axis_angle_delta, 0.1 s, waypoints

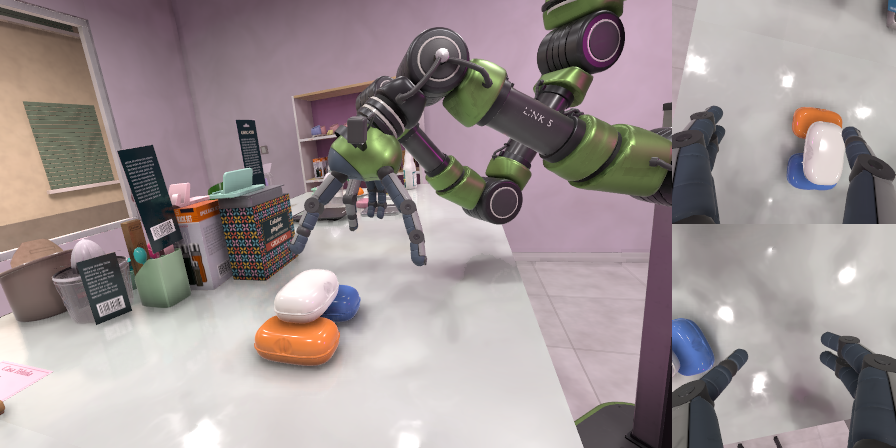R 612 -304 114, 5 -8 -100, -83 -55 0, 80, tips 0 -49 145, 12 48 147, -12 48 147. L 759 -57 143, 36 25 -90, 74 -66 11, 126, tips 0 75 146, 12 -74 147, -12 -74 147. Camera 923 284 264, -37 -90 -23, -90 41 -12

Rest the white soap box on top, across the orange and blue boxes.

right position: 0.0 0.0 0.0; rotation: 0.52 0.23 0.82 0.6; gripper: 8.1; thumb: 0.0 -0.1 0.0; index: 0.0 0.0 0.0; middle: 0.0 0.0 0.0
left position: -2.3 5.6 0.1; rotation: 0.08 0.14 0.99 3.1; thumb: 0.0 0.0 0.0; index: 0.0 0.0 0.0; middle: 0.0 0.0 0.0
